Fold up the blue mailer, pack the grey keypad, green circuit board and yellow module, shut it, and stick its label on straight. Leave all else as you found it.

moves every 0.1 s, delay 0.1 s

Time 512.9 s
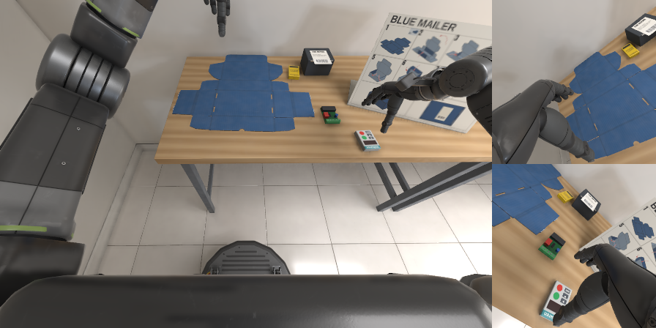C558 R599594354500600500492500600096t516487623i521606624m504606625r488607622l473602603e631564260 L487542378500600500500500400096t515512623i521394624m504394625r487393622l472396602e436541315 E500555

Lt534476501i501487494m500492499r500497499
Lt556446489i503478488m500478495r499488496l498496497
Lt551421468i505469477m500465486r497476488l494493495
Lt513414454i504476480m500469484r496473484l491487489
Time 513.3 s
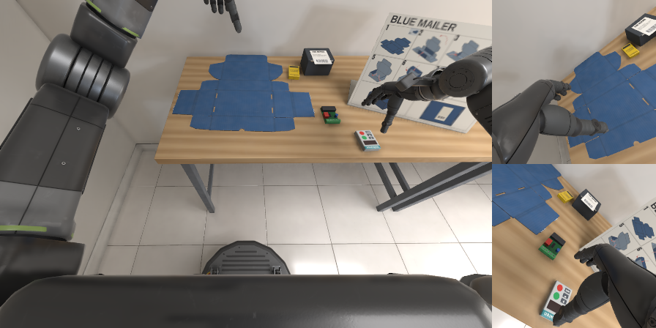C558 R599594354500600500492500600096t516487623i521606624m504607625r488607622l473602603e631564260 L487542378500600500500500400083t564475619i523377616m504377622r487384619l471394602e436541315 E500555

Lt484437462m500482487r497482487l491485486
Lt477467481m501490491r498490492l494489489
Lt488490494m501493493r499492492
Lt494496499i501496496l498496496
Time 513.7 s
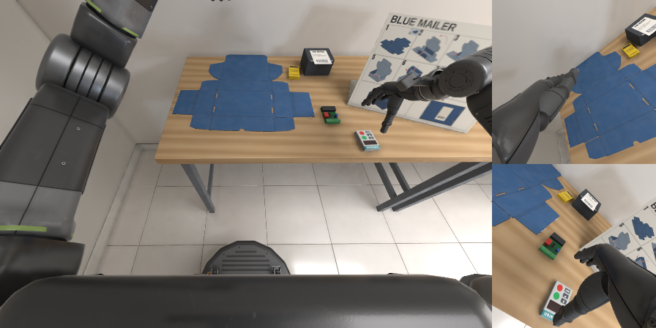C558 R599594354500600500492500600096t516487623i521606624m504606625r488607622l473602603e631564260 L487542378500600500500500400028t560399576i526361603m504350605r483360603l462382591e436541315 E500555

Rt504503501i500502499 Lm500498498l498495494
Rt533524502i501512494m500507499r500503499 Li501497496l499496495
Rt556554489i503523488m500524494r499512496l497506496 Lt499499499i500497496
Rt551579469i505534476m500538484r497521490l493513491
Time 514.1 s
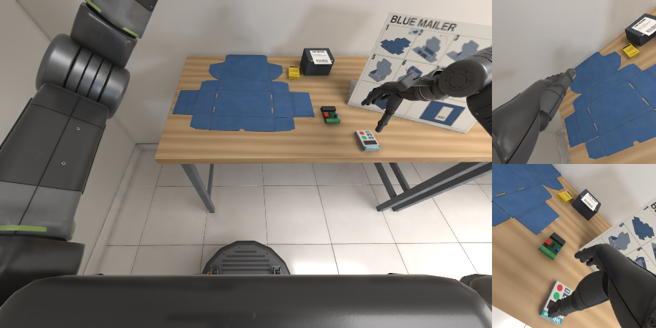C558 R599594354500600500492500600095t538501625i522611622m504611624r488609621l472602603e631564260 L487542378500600500500500400029t556397575i527359600m505346602r483355598l461379588e436541315 E500555

Rt514586454i504528477m500535480r496530481l490516487
Rt486563463m500517488r496521485l491515486
Rt479533480i501507492m500508493r498511491l495507492
Rt486512494m500504496r499506493l497504495
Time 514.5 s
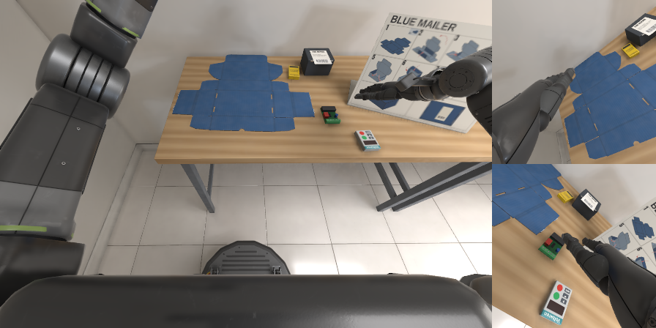C558 R599594354500600500492500600033t567596578i526640601m504650606r483640603l462619591e631564260 L487542378500600500500500400029t556396574i526359600m505346602r483355598l461380589e436541315 E500555

Rt492504498l499503497
Rt496502499l499501498 L490509501e488504499
Rl499503496e501497499 L474527505500502500500e470516497
R487499507500501500500l499503496 L456545510500503500500e456532493
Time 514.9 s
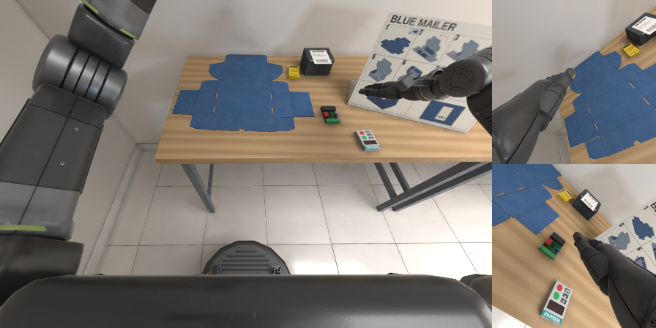C558 R599594354500600500492500600028t556603575i526640601m504653602r482644598l461619590e631564260 L484544379500600500500500400029t556396574i526359600m505346602r483355598l461380589e435541315 E500555

R467500522499501499500 L444555512501504499500e451541489
R447504536498501499500 L439560513501504499500e451544483
R436504545497501499500 L439562514501505500500e456543479
R431504548497501500500 L441564514501505500500e464542478
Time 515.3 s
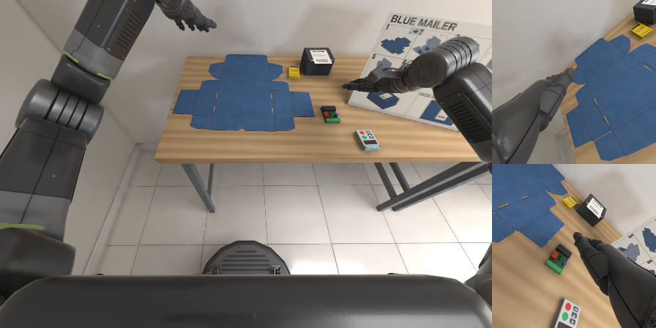C558 R586595364500600498494502600028t556604574i526640601m504653602r482644597l461620589e626569271 L464566384500600501495501400029t556396574i526359600m505346602r483355598l461380589e417555311 E500555

R432505549497501500500 L445565515501504500500
R442507545 L453561515501503500500
R455509542499500499500 L463559515500502500500
R473516536 L477555517500502500500
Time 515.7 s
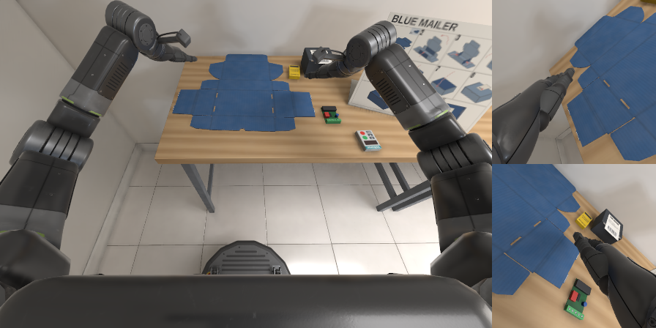C558 R562598382500600493494507600028t556604574i526640601m504653602r482644597l461620588e605572295 L444591390500600502489502401029t556396574i526359600m505346602r483355598l461380589e405570302 E500555

R489526532 L490552520
R500535526 L499546522
R504539522501501501500 L503541522
R503532514 L502529517
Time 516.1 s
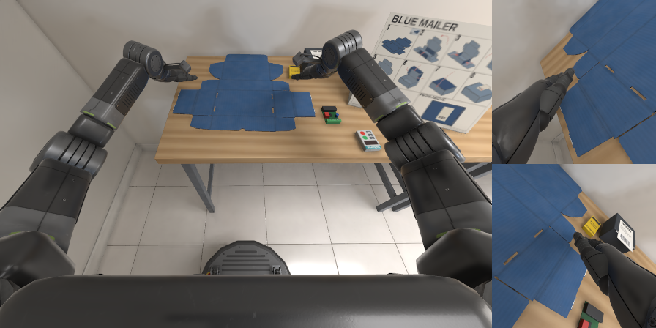C558 R556608394501600492494508600028t556604574i526640601m504653602r482644597l461621588e591573303 L439612398501600501487501401029t556396574i526359600m505346602r483355598l461380589e408577301 E500555

R502519506 L501515508
L500502502
hold
hold
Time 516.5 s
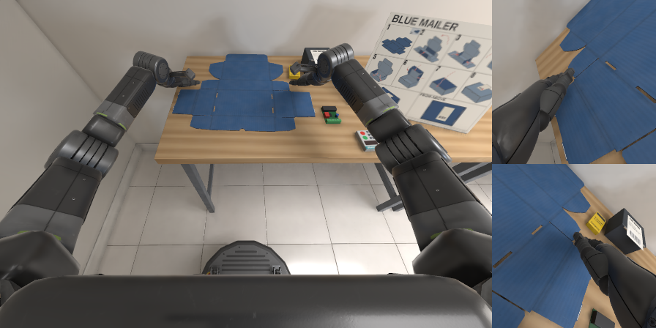C558 R557615397500600493495507600028t556604574i526640601m504653602r482644597l461621588e588575304 L440618402500600501488501401029t556396574i526359600m505346602r483355598l461380589e413578302 E500555

hold
hold
L500498499
R501499500 L501497498
hold
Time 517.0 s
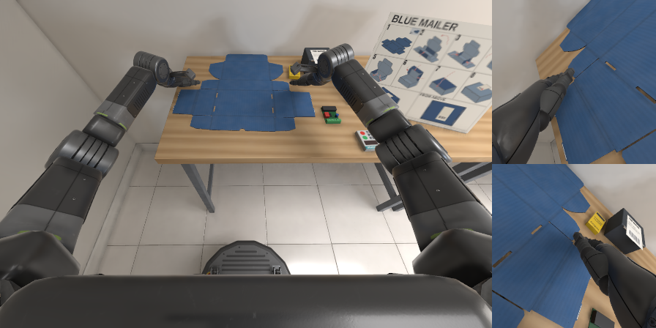C558 R557615397500600493495507600028t556604574i526640601m504653602r482644597l461621588e588575304 L440618402500600501488501401029t556396574i526359600m505346602r483355598l461380589e413578303 E500555

hold
hold
R499510500 L500511500
R498521501 L500522501
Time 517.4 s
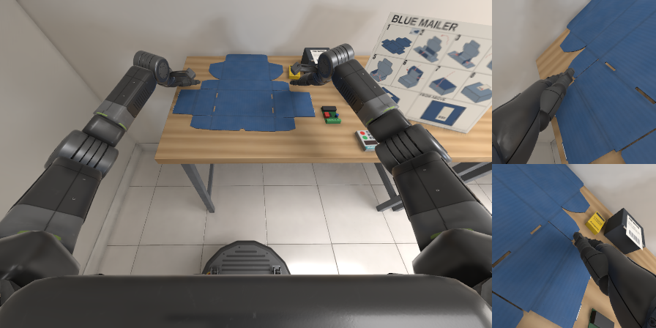C558 R557615398500600493495507600028t556604574i526640601m504653602r482644597l461621588e588575304 L440617402500600502488502401029t556396574i526359600m505346602r483355598l461380589e413578303 E500555

R498525499 L501525500
R497519497 L501517498
R498510493 L501510493
R497505488e507503496 L502505488i501498498
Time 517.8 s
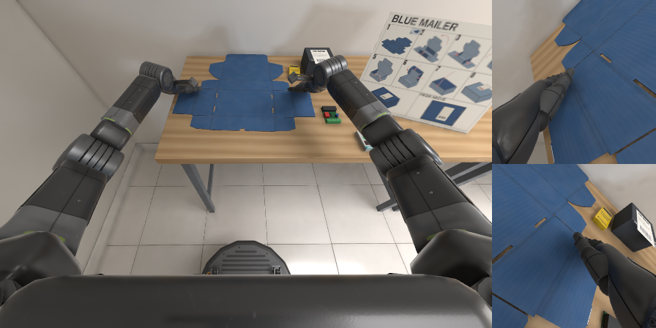C558 R556623398500600493495507600029t556604574i526641600m504654601r482644597l461621588e586578303 L440625402500600501488502401029t556396574i526358599m504346601r483355598l461380589e414581302 E500555

R498503483498499499500i501502497m501498502 L501502483497500501500i501499498
R498501480496499499500i502502497m501498503 L501498479494500501500i502499498m500503503e489499495
R499498477493499500500i502502497m501497504 L501492476488500501500i502499498
R499496474491499500500i503502496m501497504 L500489473484500502500i502499498m500504504
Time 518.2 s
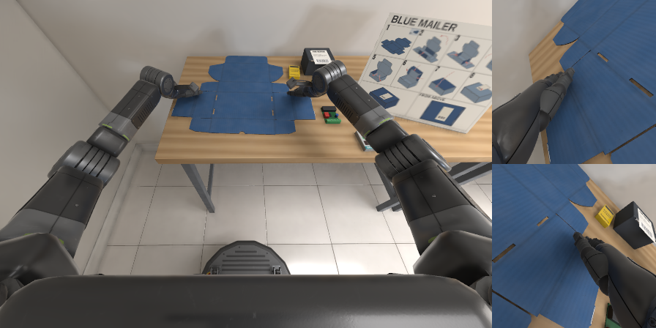C558 R556624393501600493495507600031t556604574i525642599m504656599r482644597l460621588e590580301 L441626397500600500488500401031t556396574i526357597m504344599r483355598l461380589e411583299 E500555

R500496469492499500500i503502496m501497503 L500491467487500502500
R500499464i502502496m501497504l500499500 L499496461492499501500
R501500459i501502496m501496505 L499499456i501498496
R500500457i500501495m500495506 L499500454i501498496m501504505
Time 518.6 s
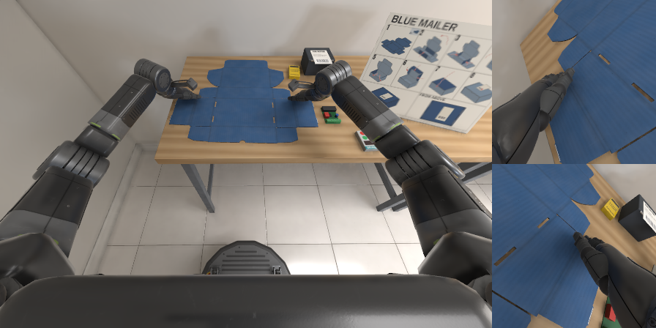C558 R555623382501599486494514599031t556604574i528643598m505657597r482644597l461621588e596581297 L441622385498599487489487401030t556396574i527358598m504344598r483355598l461380589e405582297 E500555

R500501457i500502494m500494506l499504495 L499501454i501498495
R500501458498499500500i499500499m500495506 L500501455i500499497m501504505
R500502457i499498503m500493507r500499502 L500501455498499500500i500498497m500505506e476502476
R501502457497499500500i499498503 L500501455i499500500
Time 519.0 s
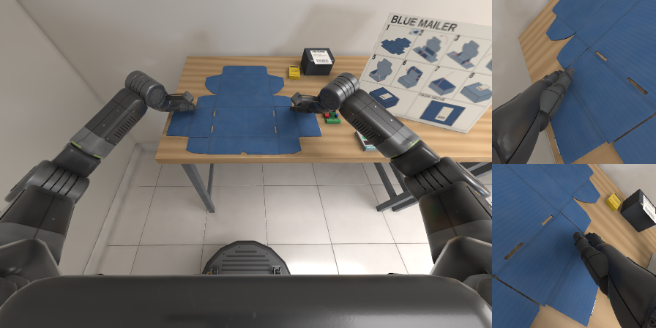C558 R555622367501599487494513599032t556604574i528644594m505656599r482645597l461620589e605584288 L441622369499599487489486402031t556396574i528356595m505344598r483355597l461380589e395586287 E500555

R500502457497499500500i500499502m500492508r500500501e520498480 L499501455i499501502m500506507
R500502457i500500501 L499502454497499500500m500506507
R500502456497499500500r500501499 L499502454m500507508
R500502457i500501500m500493508 L500502454
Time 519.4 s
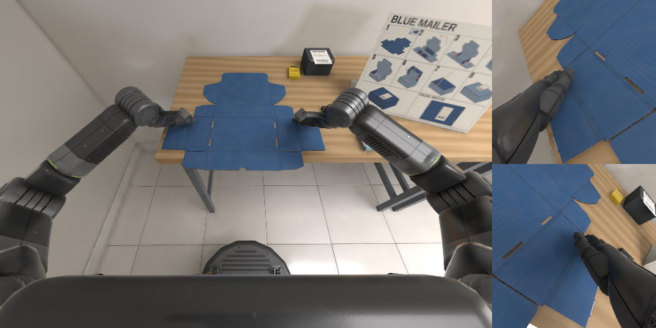C558 R555622352501599487492513599030t556604574i527643597m505654600r482645597l461620588e614584280 L441622352499599487490487401030t556396574i527356596m505345600r483355597l461380589e386586277 E500555

R500502459497499500500r500501498 L500502457
R500502464 L500502461497499500500m500507508
R501502470i500501499 L499502468m500508508
R501503476i500501498r500501499 L499502475m500508509
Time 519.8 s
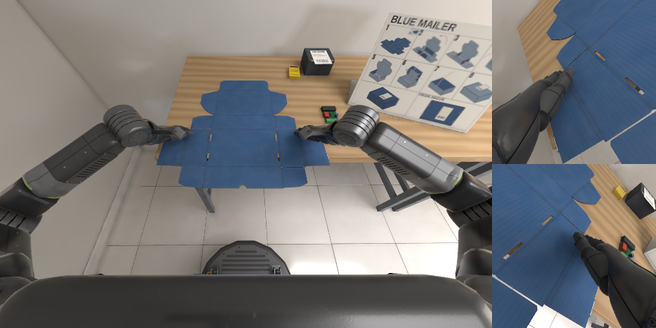C558 R555622337501599487491513599030t556604574i527644597m504654601r482645598l461621588e620583272 L441622337499599487491487401030t556396574i527356597m504345600r483355597l461380588e380585268 E500555

R501503485m500493508 L499503484
L500503492
Ri500501498r499502497
Ri500501499
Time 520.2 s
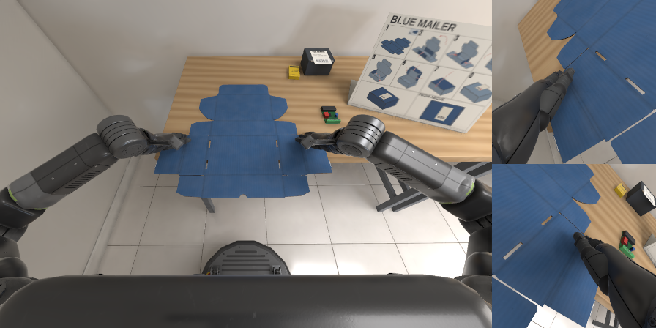C558 R555622331501599487491513599030t556604574i527643598m504654601r483646597l460621588e622582269 L440622331499599487492487401030t556396574i527356597m504345601r483355598l461379588e377583265 E500555

Ri500501498 Lm500508509
R501502501504499500500m500492508 L497501502504501500500
R501499505518497501500i500502497 L493498509517502499500m500509509
R500498504524493503500r500502497 L488498517524506497500m500509508
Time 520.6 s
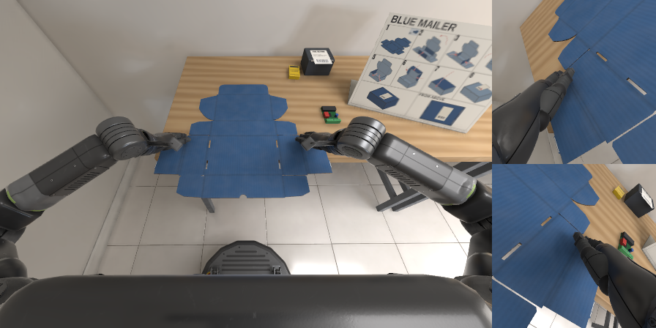C558 R555622332501600492490508599028t556604574i527642600m504651605r482645598l460621588e622582268 L440622331499600492491492401028t556396574i527356597m505349605r483355598l461379588e377583264 E500555

R498497498520489504500m500500499 L484501525523511495500m500500499
R495499488513485503500m500505495r500502498 L480505532517516495500m500493493
R491501478507482502500m500506494r500502498 L477508537512520496500m500492492e491481494
R487502472504480502500r500502497 L476507539508523497500e494479506
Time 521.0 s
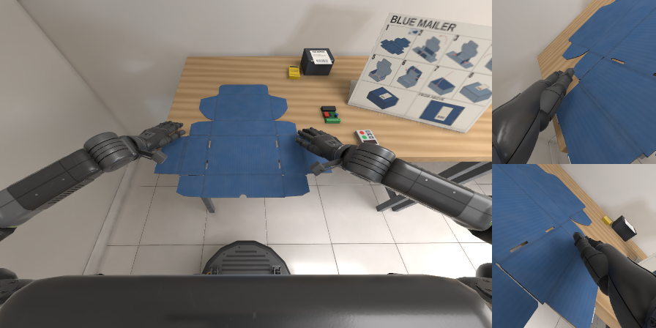C558 R554622331495598517475482595028t556604574i526642599m504650605r482646597l460621588e628579258 L434623343506598519475520405028t556396574i527356597m505350605r483355598l461379588e371579254 E500555

R486501472503480502500m500502498 L477505538507522497500e498483514
R486501474502482502500 L480502535506519497500
R486501476501484501500r500502498 L484502532505516498500
R486501477501484501500r500502498 L485501532504516499500
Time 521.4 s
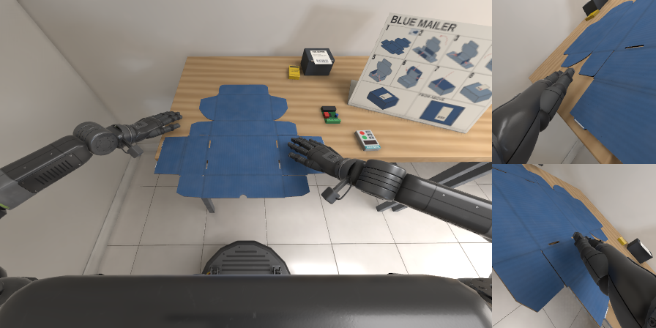C558 R548622320489597519452478585029t556604574i526642599m504653602r482644599l460621588e633573250 L426625357516596524451529418029t556396574i527356597m505347602r483355598l461379588e370573258 E500555

R485500478501484501500r500502497 L487503532504517499500
R481500476501481501500r500501498 L489504535504519498500
R475501475501478500500l500499500 L493508539504521497500
R474504481500480500500r500502498 L500511538504520496500
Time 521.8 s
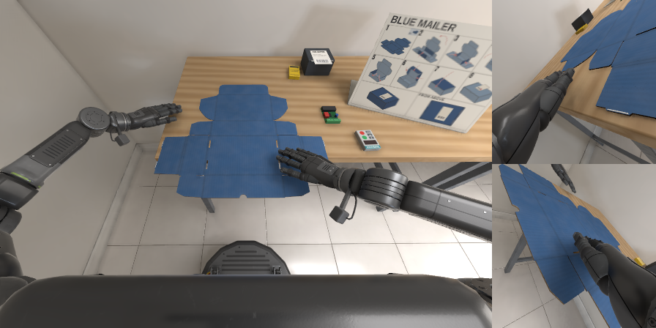C558 R541623311483597517433476570029t556604574i526642599m504653602r483644598l460621588e634570249 L421627371524594524434534433029t556396574i527356597m505347602r483355598l461379588e376579268 E500555

R475508488500484500500 L507514534503518497500
R478513493500487501500i500502498r500502497l499504495 L508512524502513498500
R483518495500491501500i500502497 L505505511
R489519495500494500500r500499501
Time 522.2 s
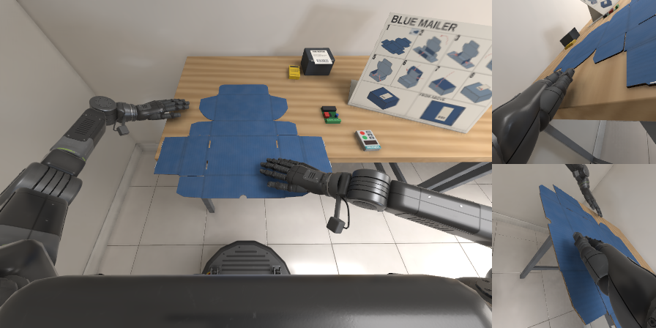C558 R531627306480597514419476554030t556604574i527643598m504653602r482646596l461619590e631575253 L424632382534592521422539451029t556396574i527356597m505347602r483355598l461379588e394584287 E500555

R495518496
R499516497i501500500
R500515498i500500501
R500511499 L509501501500501500500
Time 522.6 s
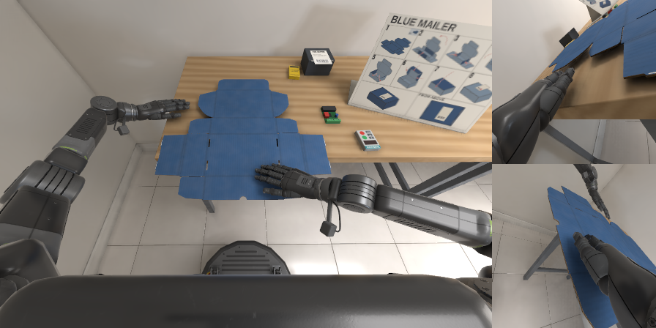C558 R529634305479597513417475551031t556604574i527644596m504655600r482646596l460620589e629579254 L424632382533592521422539451029t556396574i527356597m505347602r483355598l461379588e395584288 E500555

R501505499499500500500r500499501 L523501502501502499500
Rl500502496 L537501502501503498500
R501500499 L543501502501503498500
R499493500500501500500r501497503l500502496 L542501502501504499500
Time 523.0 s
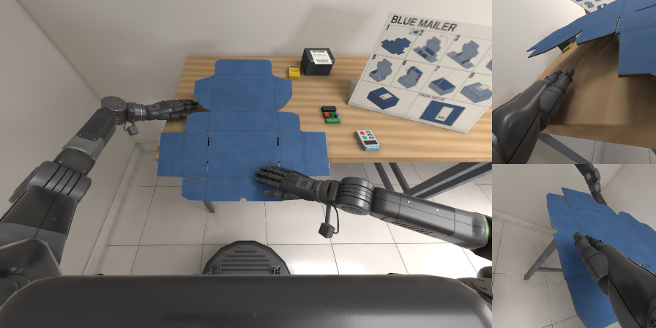C558 R529636305479597513417475551030t556604574i527644597m504654602r482647595l461621588e629580254 L434632383535591520422541453029t556396574i527356597m505347602r483355598l461379588e397586289 E500555

R496481500500503500500l499502496e500497504 L538501502501503499500
R492475504500506501500r500497503l500500499 L526501502501502499500
R489478510501509501500r500499501l500499500 L513500501
R484486524501512501500r500501500
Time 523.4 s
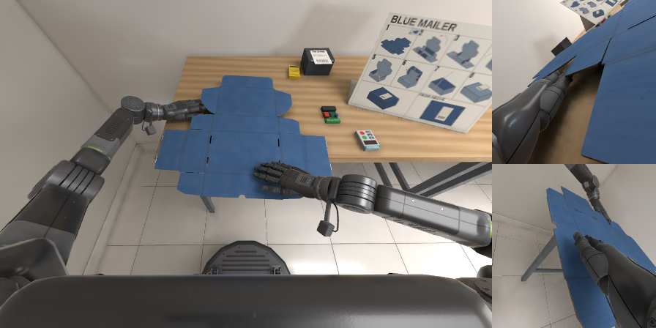C558 R527629306479597514421474555030t556604574i527644597m504653602r483643599l461620589e628580255 L447633384537591520420542457029t556396574i527356597m504347602r483355598l461379588e402589291 E500555

R480491540501515501500r500501499l499503496
R480496544501515501500
R483499535501513501500l499504495
R488506521501510500500 Lm500499499
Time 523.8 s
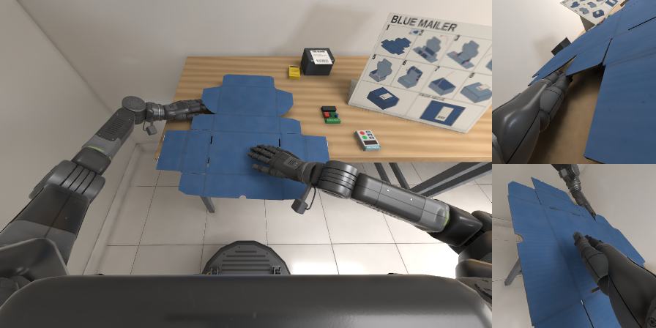C558 R520627320481596519433473569030t556604574i527644597m504653602r483644598l461620589e620591262 L447633384537591520420542457029t556396574i527356597m504347602r483355598l461379588e402589291 E500555

R491514510501507500500 L500498498
R494520503500505500500 L499488496501502499500
R495521500500503500500 L497473494502504496500
R498517500500502499500 L496461493503507494500e488489499
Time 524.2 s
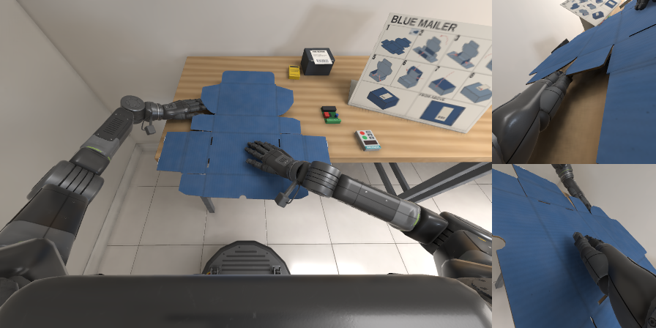C558 R516631325482596522440472574031t556604574i527644597m505655599r483646596l461620588e612599264 L446631383538590520420543458029t555396574i526357597m504346602r483355598l461379588e402589291 E500555

R500513499i500497503r499499502 L496458492503511494500e492486504
Ri500497503r499498503l500501498 L496458489502514494500e495484506
Ri500498502r499497504l500501498 L497460485502516494500i501497497
Rm500495507r500496505l500501498 L498465480501516495500
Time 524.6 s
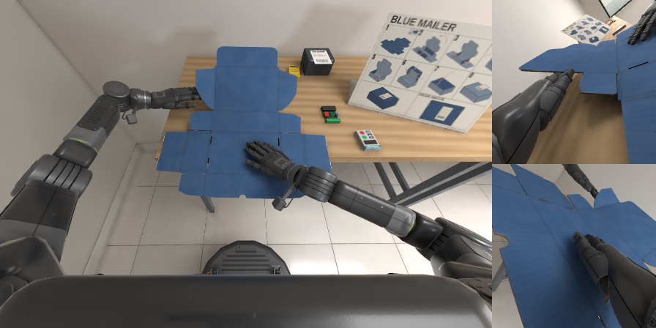C558 R516633326481595526441468574033t556604574i527645595m505657597r482648593l460622586e611602262 L445615380548586517418550472028t555396574i525360600m504346601r483355598l461379588e398584292 E500555

R501509499i500497502m500494507r500495506l500501498 L498468476501516495500i503497496
Ri500497503m499494508l500498501 L499473471501516496500i503496494
Rm499494508r500494507l500501497 L500478466500514497500i504494492
Ri501499502m499493508r500494507l500501496 L500484462500512499500i504495494
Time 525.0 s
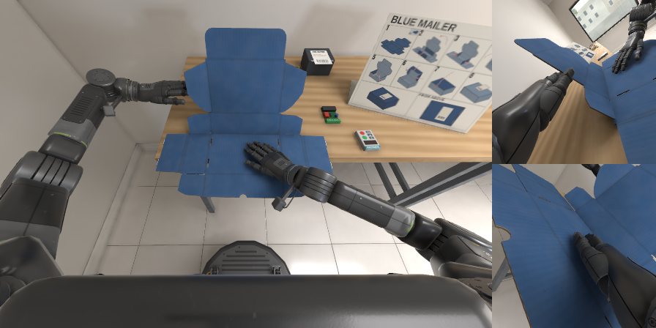C558 R516634325481595526441468574032t556604574i527645594m505656599r482647595l460621587e611602262 L445603369555583507417555490028t555396574i525359599m504346601r483355598l461379588e396580292 E500555

Ri501498503r500494506l500502495 L499488458500510500500e478501478
Ri501497504r500494506l500501498 L499493456500509501500i504498498e476500474
Ri500496504m499493507l500501500 L499498455500508502500e476500472
Ri500496504m500492508r500495506l500500502 L499504455500507504500e477500471
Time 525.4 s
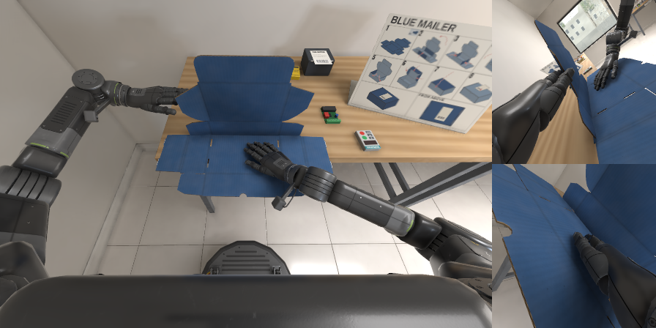C558 R516634326481595525441468574031t556604574i527644596m504655600r482645597l460624583e611602262 L444599353555584500416555501031t555396574i527355594m504346601r483355598l461379588e388581283 E500555

Ri500496504m500491509r500494506 L498507458500506504500e479498471
Ri500496505r500495506l500499501 L499511462500504504500i502501501
Rr500495506 L499516466500503504500
Rm500491509 L499518469500503503500i502502501
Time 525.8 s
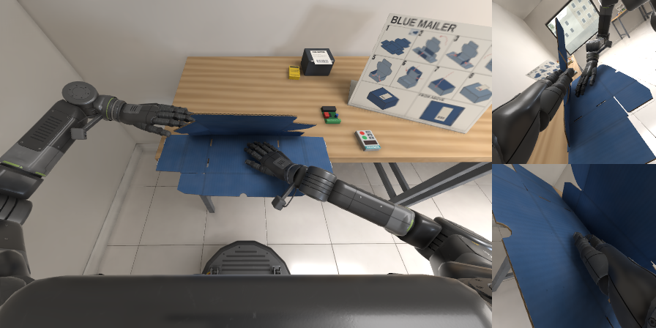C558 R516633326481595525441468574030t556604574i527643597m504654601r482645598l460623586e611602263 L443603337550587497414550506031t555396574i528355595m504346601r483355598l461379588e379580272 E500555

L500518474500503503500
Rm500491509r500496504 L500505494500501501500i501501501
Ri501497504m500491510 L501485522500498498500
Rm500490510 L501473546500495496500i500502503
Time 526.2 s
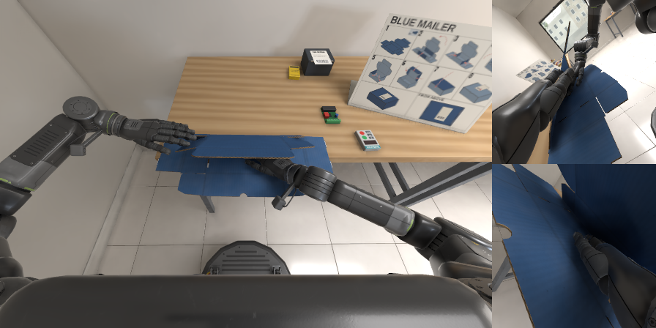C558 R516633326481595525441468574030t556604574i526643597m504654601r482644598l460623585e611602263 L443607330548588496413548508030t555396574i528356595m504346601r483355598l461379588e376580265 E500555

Ri501497503m500490510 L502477556499494496500i500501501
Ri501495505m500491510 L501486558500492497500i499501501e524497540
Ri501496504m500491510 L499493558500490498500i499501501
Ri501497503 L497502554501489499500i499501502
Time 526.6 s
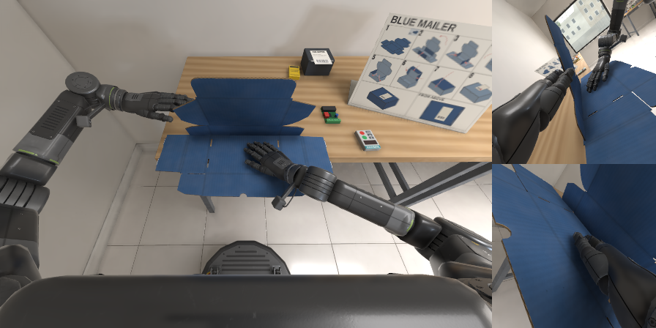C558 R516633326481595526441468574030t556604574i527643597m504654601r482644598l460623585e611602263 L443599351553585500415553500030t555396574i528357596m504346601r483355598l461379588e384580279 E500555

Ri500497503 L496512548500488500500
Rm500491509 L493520541500488501500i500500501
Ri500497503 L491523534500489502500i500500499
Rr500497503 L484521522501492502500
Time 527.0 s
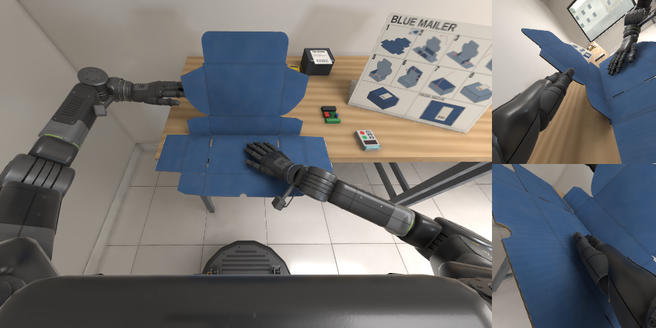C558 R516633326481595526441468574030t556604574i527643597m504654602r482644598l460623585e611602262 L441604369553585507416553486030t555396574i527357597m504346601r483355598l461379588e393580290 E500555

L475518510501493503500l500500499
Rm499490510 L463513502500494503500i500501500
Rr500497503 L454510497499495504500i500501500l500501500
L461506497500496503500i500497496l499497496
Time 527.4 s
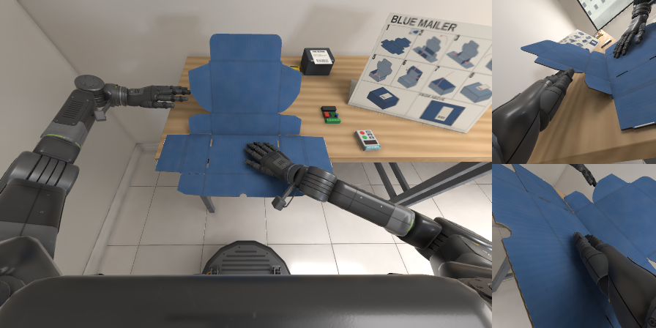C558 R516633326481595526441468574030t556604574i527643597m504654601r482644598l460623585e611602262 L430611374549586512416550479027t555396574i526361602m504346601r483355598l461381590e395580291 E500555

L479502498
hold
Rm500490510
hold
